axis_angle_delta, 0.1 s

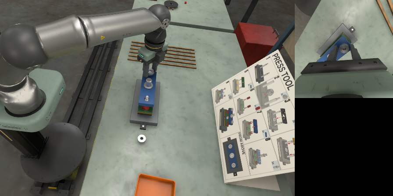R 570 93 130, 0 0 -100, 64 77 0, 41. Base. Camera 558 -448 649, 2 61 -79, 99 9 9

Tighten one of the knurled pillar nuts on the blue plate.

position: 0.0 0.0 0.0; rotation: 0.00 0.00 1.00 27.5
base: 0.0 0.0 0.0
